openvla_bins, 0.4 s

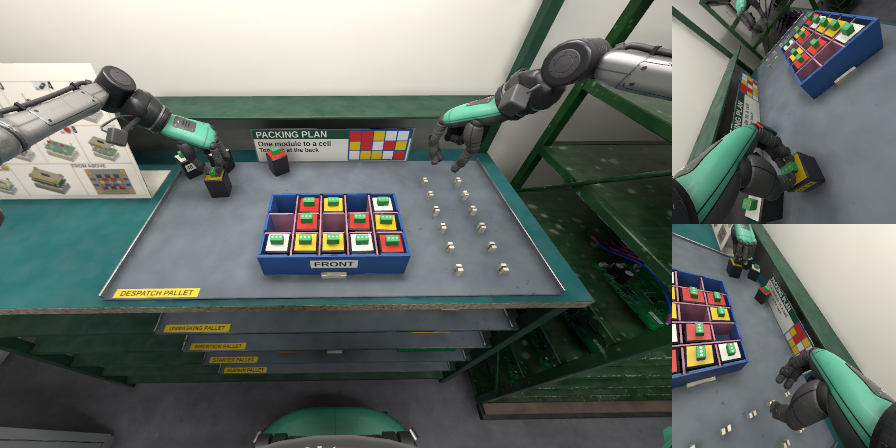R 224 -127 513, 0 67 75, -66 -56 50, 25, tips 15 26 125, 24 67 126, 6 66 126, -10 40 66, -21 40 59. L -302 -134 623, -3 55 84, -99 12 -11, 10, tips 15 -34 125, 24 -58 126, 6 -59 125, -10 -40 66, -21 -39 59. Base. Head -1 43. Camera 461, 0 -66 -75

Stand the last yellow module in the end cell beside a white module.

128 128 128 128 128 128 67 128 128 128 128 128 128 128 128 128 128 128 128 128 128 128 128 120 119 128 128 128 0 128 120 124 127 131 126 128 133 126 128 128 125 129 127 126 128 128 128 128 128
